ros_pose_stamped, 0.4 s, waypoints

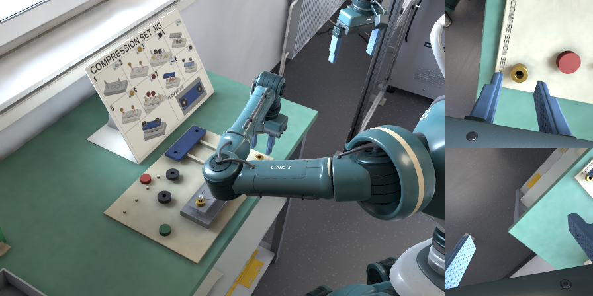R 416 17 326, 0 0 -100, 0 100 0, 110. L 438 238 60, -1 0 -100, 83 55 0, 38. Base. Camera -366 798 933, 65 -35 -67, -43 -90 5
right_pose: {position: {x: 0.4161, y: 0.0167, z: 0.3262}, orientation: {x: 0.000, y: 1.000, z: 0.000, w: 0.000}}
right_gripper: {position: 0.1100}
left_pose: {position: {x: 0.4384, y: 0.2381, z: 0.0595}, orientation: {x: -0.472, y: -0.882, z: 0.000, w: 0.003}}
left_gripper: {position: 0.0377}
base: {forward: 0.0000, left: 0.0000, turn_left: 0.000}

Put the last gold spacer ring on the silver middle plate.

left_pose: {position: {x: 0.4387, y: 0.2381, z: 0.0272}, orientation: {x: -0.472, y: -0.882, z: 0.000, w: 0.003}}
base: {forward: -0.0001, left: 0.0000, turn_left: 0.000}
